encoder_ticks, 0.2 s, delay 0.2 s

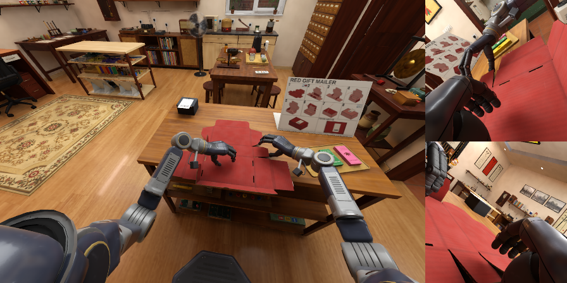R joints 50 43 -58 64 109 -53 -79, 623 -180 858, 40 51 -76, 48 60 64, 51, tips 15 14 125, 21 80 125, 4 80 125, -12 80 122, -27 82 109. L joints 20 32 -34 84 66 -74 -54, 516 6 856, 11 -36 -93, -28 88 -37, 51, tips 15 -14 124, 21 -80 125, 4 -80 125, -12 -80 122, -27 -82 109. Torso joints 529. Base. Camera 115 11 1393, 69 10 -71, 14 -99 0
2613,2542,1391,2779,3286,1445,1148,51,15,14,125,21,80,125,4,80,125,-12,80,122,-27,82,109,2277,2408,1657,3006,2798,1205,1435,51,15,-14,124,21,-80,125,4,-80,125,-12,-80,122,-27,-82,109,529,0,0,2048

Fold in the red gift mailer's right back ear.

2606,2560,1386,2817,3263,1464,1211,50,16,15,124,21,80,125,4,80,125,-12,81,122,-27,82,109,2275,2392,1656,2980,2798,1225,1401,51,15,-14,124,21,-80,125,4,-80,125,-12,-80,122,-27,-82,109,529,0,0,2048
